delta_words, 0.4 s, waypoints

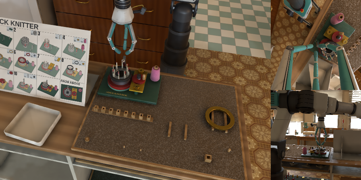R -24 643 843, 2 100 0, -19 0 -98, 23, tips 0 -18 199, 16 9 200, -16 9 199. Base. Camera 1583, 3 72 69, 100 -4 0

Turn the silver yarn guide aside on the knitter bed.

R right 5 down 42 near 5 tipleft 1 open 1t500500500i500500500m500500500 B500500500
